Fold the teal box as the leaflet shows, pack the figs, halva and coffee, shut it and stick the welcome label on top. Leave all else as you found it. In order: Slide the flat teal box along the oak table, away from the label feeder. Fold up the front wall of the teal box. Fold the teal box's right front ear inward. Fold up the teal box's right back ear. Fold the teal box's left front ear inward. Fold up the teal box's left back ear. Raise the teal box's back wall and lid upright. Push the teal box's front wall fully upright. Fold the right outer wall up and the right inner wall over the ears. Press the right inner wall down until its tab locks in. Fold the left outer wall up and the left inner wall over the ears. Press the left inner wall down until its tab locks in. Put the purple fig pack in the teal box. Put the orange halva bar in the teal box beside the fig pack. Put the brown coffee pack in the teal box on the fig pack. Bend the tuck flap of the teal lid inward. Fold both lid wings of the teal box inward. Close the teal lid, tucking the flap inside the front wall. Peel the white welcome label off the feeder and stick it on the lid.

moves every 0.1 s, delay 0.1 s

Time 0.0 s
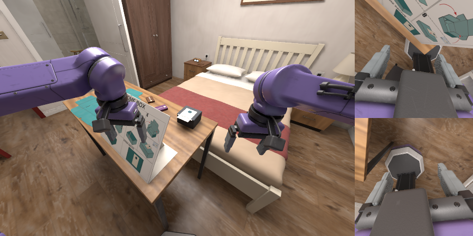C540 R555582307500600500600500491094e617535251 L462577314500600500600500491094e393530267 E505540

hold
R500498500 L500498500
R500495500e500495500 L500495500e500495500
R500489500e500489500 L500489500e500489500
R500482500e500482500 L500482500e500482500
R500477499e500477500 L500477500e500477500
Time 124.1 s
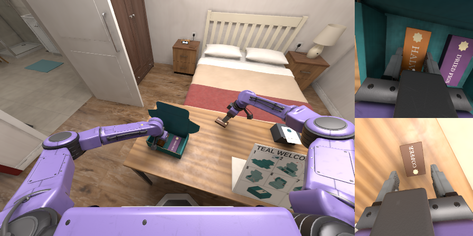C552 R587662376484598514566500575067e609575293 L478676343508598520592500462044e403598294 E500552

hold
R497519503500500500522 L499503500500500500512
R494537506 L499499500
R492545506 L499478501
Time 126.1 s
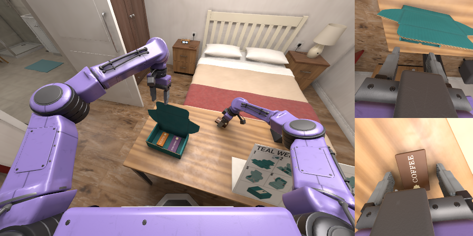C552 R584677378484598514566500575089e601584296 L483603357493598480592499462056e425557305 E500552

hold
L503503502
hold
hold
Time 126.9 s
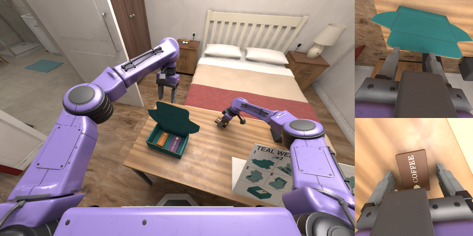C552 R584677378484598514566500575089e601584296 L489605360490597476592500462056e442558307 E500552

hold
R500500500500501500463
R501500500
hold
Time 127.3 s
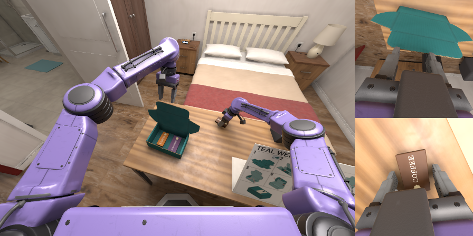C552 R584677378484598514567500574059e602584297 L489605360490597476592500462056e442558307 E500552

R500500500500500500496
hold
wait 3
R499499499
hold
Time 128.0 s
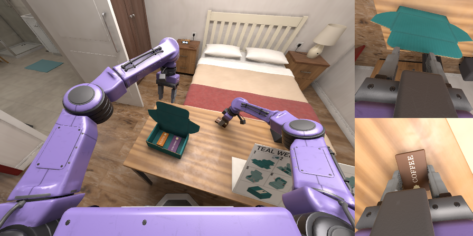C552 R584677378484598514567500574053e601584297 L489605360490597476592500462056e442558307 E500552

hold
hold
R500479500
R500457500e515477493
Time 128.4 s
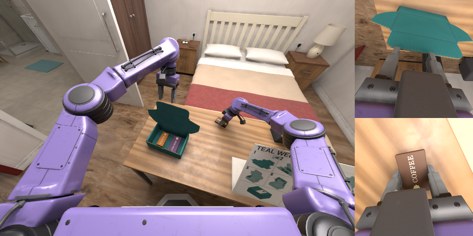C552 R584677378484598514567500574053e602584296 L489605360490597476592500462056e442558307 E500552

R498437498500501500500e521466488
R494432491499503500500e521464486
R482444476499508500500
R470464459499515500500
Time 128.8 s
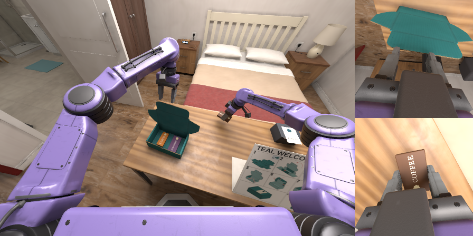C552 R583656376485598515569500573053e608574293 L489605360490597476592500462056e442558307 E500552

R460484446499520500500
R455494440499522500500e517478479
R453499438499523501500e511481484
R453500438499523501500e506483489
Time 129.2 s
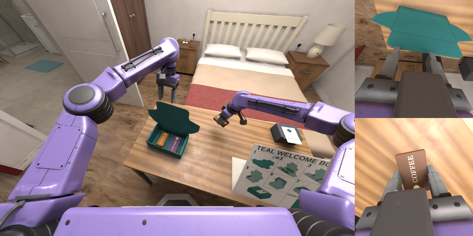C552 R569650359489598518584499555053e615562285 L489605360490597476592500462056e442559307 E500552

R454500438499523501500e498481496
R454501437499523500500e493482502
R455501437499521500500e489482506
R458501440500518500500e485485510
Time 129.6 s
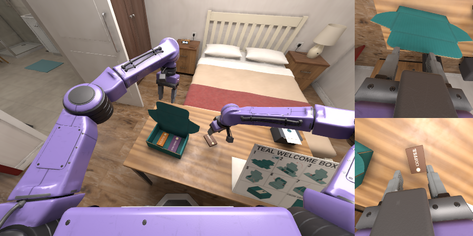C552 R553650337494598520596500530050e616556282 L489605360490597476592500462056e442559307 E500552

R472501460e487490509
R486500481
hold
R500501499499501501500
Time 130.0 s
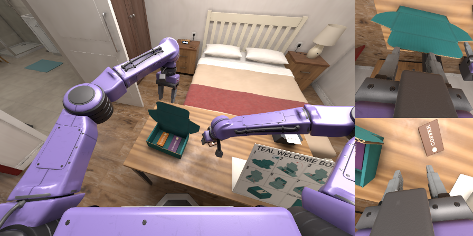C552 R544650325497598521598499518050e612552285 L489605360490597476592500462056e443558307 E500552

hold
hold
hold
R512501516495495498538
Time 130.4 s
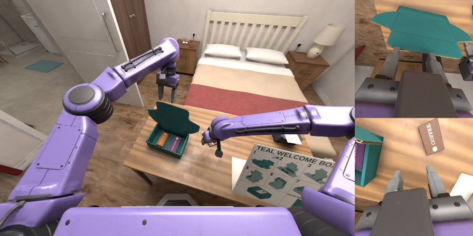C552 R544650324496598521599500517050e612552285 L489605360490597476592500462056e442558307 E500552

R524503533490490497500
R532508544487486496500e498512507
R531515542487486497500e493519513
R522528530491490498500e491522515
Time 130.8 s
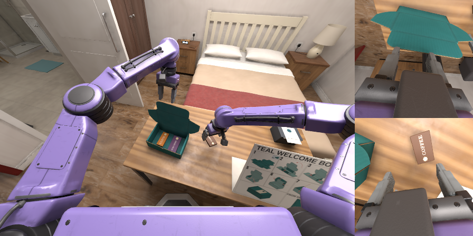C552 R552652335498600509596499528088e611554286 L489605360490597476592500462056e442558307 E500552

R512537517495494499500e490523515
R505530506
hold
R500504500
